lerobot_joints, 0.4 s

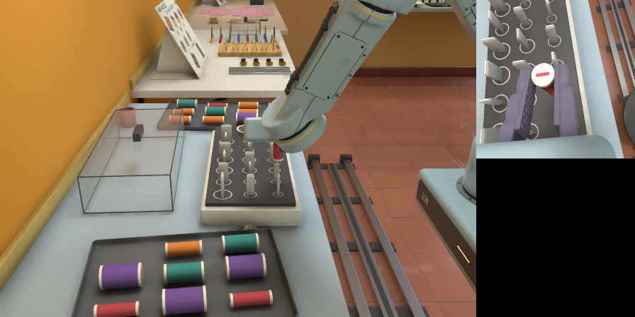R joints -38 44 -35 124 -71 55 -47, 468 -92 164, -1 -88 -47, -100 0 2, 19. Torso joints 521. Base. Camera 547 761 514, 1 -90 -43, -100 -1 0
{"j1.pos": -37.8, "j2.pos": 43.5, "j3.pos": -35.0, "j4.pos": 124.1, "j5.pos": -71.1, "j6.pos": 54.8, "j7.pos": -46.8, "grip.pos": 27, "t1.pos": 521.5, "forward.pos": 0.0, "left.pos": 0.0, "turn_left.pos": 0.0}

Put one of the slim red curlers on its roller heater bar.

{"j1.pos": -37.1, "j2.pos": 47.3, "j3.pos": -34.1, "j4.pos": 124.0, "j5.pos": -71.5, "j6.pos": 51.8, "j7.pos": -41.2, "grip.pos": 13, "t1.pos": 521.5, "forward.pos": 0.0, "left.pos": 0.0, "turn_left.pos": 0.0}
